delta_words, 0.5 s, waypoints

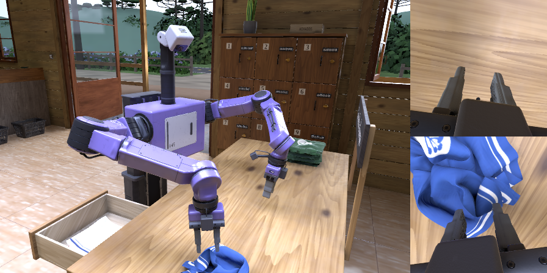R 20 530 686, 7 100 -3, -100 7 -5, 41. L 258 524 1007, -13 99 7, -45 0 -89, 40. Base. Camera 1414, 1 29 96, 100 -2 0

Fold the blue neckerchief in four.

R right 3 down 26 tipnear 3 cw 1 tipleft 4 L right 0 tipaway 0 B500500500
